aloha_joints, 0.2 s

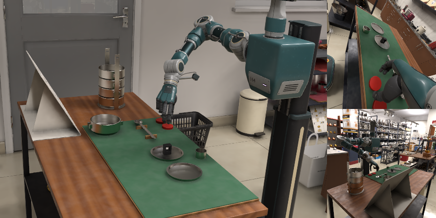R joints 46 96 -75 131 89 -30 -23, 344 -255 58, 0 0 -100, 63 77 0, 60, tips 15 10 125, 24 84 125, 6 85 125, -10 41 66, -22 39 60. Torso joints 655. Base. Camera 1129 1318 737, -41 -85 -34, -91 41 5
[0.802, 1.684, -1.304, 2.278, 1.549, -0.526, -0.398, 0.62, 0.015, 0.010, 0.125, 0.024, 0.084, 0.125, 0.006, 0.085, 0.125, -0.010, 0.041, 0.066, -0.022, 0.039, 0.060, 0.655, 0.000, 0.000, 0.000]

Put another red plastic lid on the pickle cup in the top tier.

[0.788, 1.664, -1.316, 2.260, 1.526, -0.509, -0.395, 0.63, 0.015, 0.009, 0.125, 0.024, 0.084, 0.125, 0.006, 0.085, 0.126, -0.010, 0.041, 0.066, -0.021, 0.039, 0.060, 0.655, 0.000, 0.000, 0.000]
